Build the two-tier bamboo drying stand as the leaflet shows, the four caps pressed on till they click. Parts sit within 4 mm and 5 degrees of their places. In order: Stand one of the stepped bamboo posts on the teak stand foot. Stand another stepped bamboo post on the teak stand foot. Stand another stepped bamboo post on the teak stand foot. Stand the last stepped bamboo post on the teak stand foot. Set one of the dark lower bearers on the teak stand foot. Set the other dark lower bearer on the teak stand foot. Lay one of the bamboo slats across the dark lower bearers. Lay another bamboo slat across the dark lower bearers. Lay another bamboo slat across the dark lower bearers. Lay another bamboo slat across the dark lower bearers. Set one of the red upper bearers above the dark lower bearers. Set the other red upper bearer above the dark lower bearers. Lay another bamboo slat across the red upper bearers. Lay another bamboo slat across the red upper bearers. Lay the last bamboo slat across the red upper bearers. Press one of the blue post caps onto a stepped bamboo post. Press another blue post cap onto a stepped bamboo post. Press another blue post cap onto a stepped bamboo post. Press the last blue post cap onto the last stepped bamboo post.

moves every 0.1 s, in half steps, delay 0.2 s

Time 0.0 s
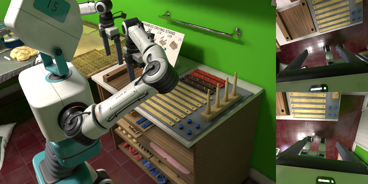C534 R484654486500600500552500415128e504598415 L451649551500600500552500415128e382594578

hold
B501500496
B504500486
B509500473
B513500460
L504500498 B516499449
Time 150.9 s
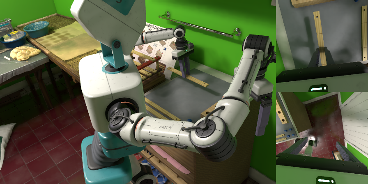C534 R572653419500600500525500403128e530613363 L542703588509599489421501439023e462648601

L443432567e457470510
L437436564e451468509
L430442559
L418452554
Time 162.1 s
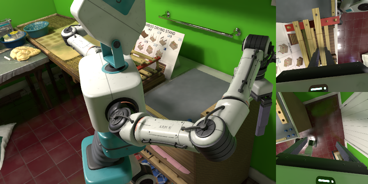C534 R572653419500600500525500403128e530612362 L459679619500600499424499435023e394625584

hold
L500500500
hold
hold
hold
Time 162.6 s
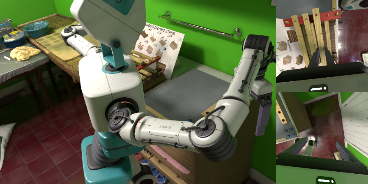C534 R572653419500600500525500403128e530612362 L458680621500600500424500435023e394625584

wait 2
L500508500
L500516500
L500522500
L500526500502500500500
L500524500
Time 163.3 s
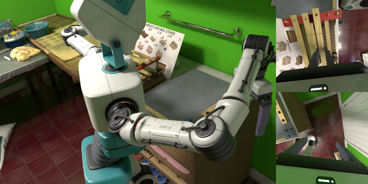C534 R572653419500600500525500403128e530612363 L458682621500600500424500435023e393625584

L500518500
L500510500
hold
hold
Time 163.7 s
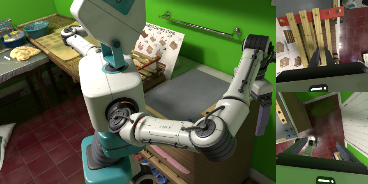C534 R572653419500600500525500403128e530612363 L458687621500600500424500435023e393625583

L500502500500500500510
L500502500500500500508
hold
hold
hold
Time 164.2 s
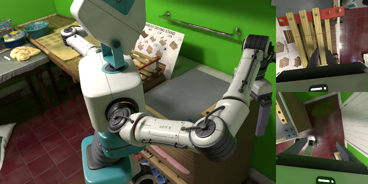C534 R572653419500600500525500403128e530613362 L458687621500600500424500435031e393625583

L500500500
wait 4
L500488500
L500474498
L505462492
L510458481
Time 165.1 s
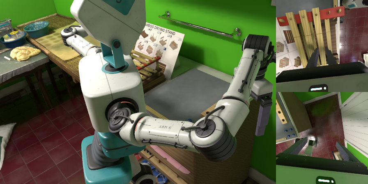C534 R572653419500600500525500403128e530612363 L458685621500600500424500435031e393625583

L522468456e507504507
L535482431500502500500e509508509
L545494416
L548500406498502500503
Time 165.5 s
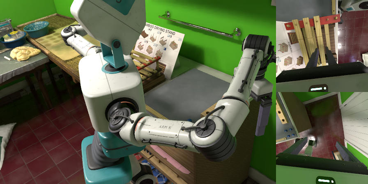C534 R572653419500600500525500403128e530612363 L462678613500600501424500435031e394625584

L550508402
L552512405498500502500
L553522407
L553532409
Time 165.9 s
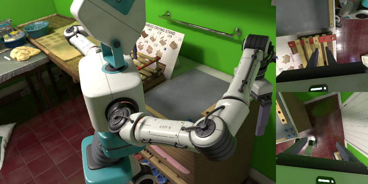C534 R572653419500600500525500403128e530612363 L472678593500600501423500436032e400626589

L553540411498502500500
L555546415
L554552417496502500500
L552552419
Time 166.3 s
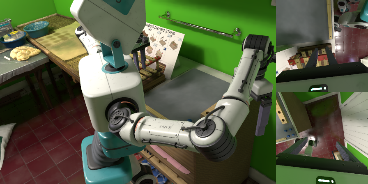C534 R572653419500600500525500403128e530612363 L484686573499600501423500437034e418631599

L548554418
L546554418e616560507
L543554416e617558494
L537556413500502500500
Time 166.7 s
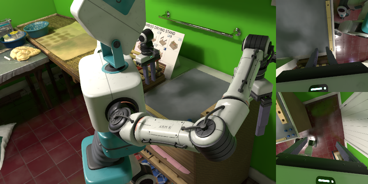C534 R572653419500600500525500403128e530612362 L495698555498600500422498437034e443644604

L527556410
L519554409498502498500
L509550414
L504544424500500496500
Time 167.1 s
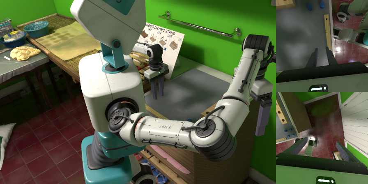C534 R572653419500600500525500403128e530612363 L502710536498600500422498438034e467658598

L501532446
L499520466
L499510486
L500502496
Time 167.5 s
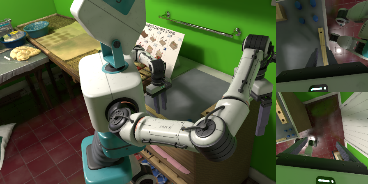C534 R572653419500600500525500403128e530612363 L503719521500600501422500438034e478667590

hold
hold
hold
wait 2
L500516500
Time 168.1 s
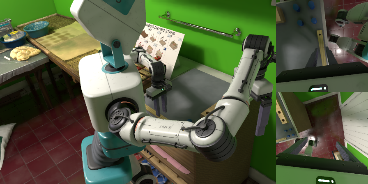C534 R572653419500600500525500403128e530612362 L503719520500600500422500438034e479667589

L500532500498502500500
L500538500
L500534500
L500520500
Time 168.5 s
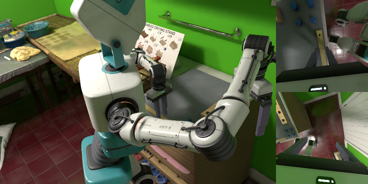C534 R572653419500600500525500403128e530612362 L503725520500600499421499439034e476669590

hold
L500500500
L500500500500500498466
hold
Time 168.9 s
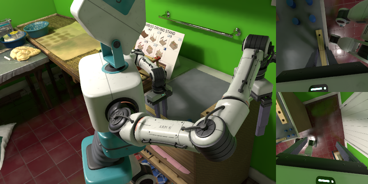C534 R572653419500600500524500403128e530612362 L503728520500600499421499439034e475670590

hold
hold
hold
hold
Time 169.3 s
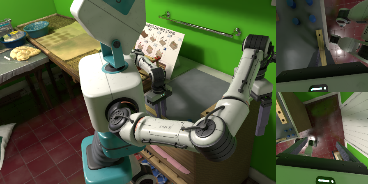C534 R572653419500600500524500403128e530612362 L503728520501600500421500439023e475670590

L500488500
L500472500
L500450500
L502428502502498502500e532454505
L501410508e535420512
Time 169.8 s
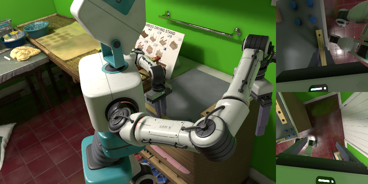C534 R572653419500600500525500403128e530612362 L503721520501600499421500439023e477668590

L500402516502496504500e524398518
L496400524502494504500e506402521
L491402529502494504500e488410521
L484410539502496504500e470424521
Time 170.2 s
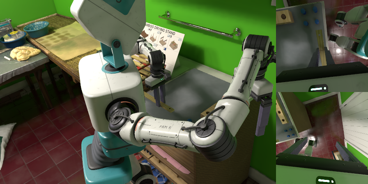C534 R572654419500600500524500403128e530613362 L503700524500600501423500436023e482648594

Re500500500 L479420548502496502500e451444525
L472438564500496502500
L464458579
L461474589
